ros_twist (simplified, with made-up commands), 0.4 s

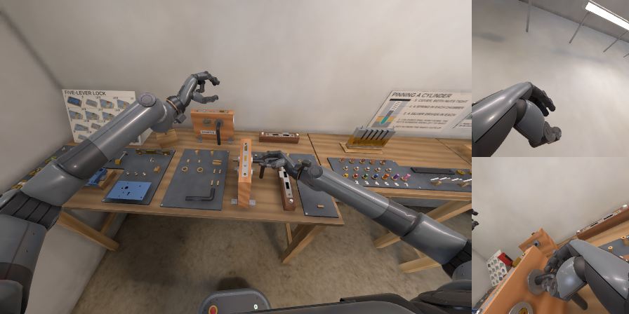R 583 -154 125, 17 96 -22, 98 -18 -2, 11, tips 16 31 123, 25 59 124, 6 59 124, -14 42 56. L 708 27 380, 45 -83 -33, -51 6 -86, 32, tips 16 -22 124, 26 -71 125, 6 -71 124, -13 -40 66. Base. Camera 131 -8 613, 70 -5 -71, -7 -100 0

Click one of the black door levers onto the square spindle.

right_twist: {linear: {x: -0.017, y: -0.115, z: -0.001}, angular: {x: -0.01, y: 0.00, z: -0.02}}
right_gripper: {position: 0.021}
right_thumb: {thumb_x: 0.000, thumb_y: -0.016, thumb_z: -0.001}
right_index: {index_x: 0.003, index_y: 0.017, index_z: 0.001}
right_middle: {middle_x: 0.000, middle_y: 0.018, middle_z: 0.000}
right_ring: {ring_x: -0.001, ring_y: -0.001, ring_z: 0.003}
left_twist: {linear: {x: 0.002, y: -0.009, z: 0.000}, angular: {x: 0.00, y: 0.00, z: 0.00}}
left_gripper: {position: 0.032}
left_thumb: {thumb_x: 0.000, thumb_y: 0.000, thumb_z: 0.000}
left_index: {index_x: 0.000, index_y: 0.000, index_z: 0.000}
left_middle: {middle_x: 0.000, middle_y: 0.000, middle_z: 0.000}
left_ring: {ring_x: 0.000, ring_y: 0.000, ring_z: 0.000}
cmd_vel: {linear: {x: 0.000, y: 0.000}, angular: {z: 0.009}}
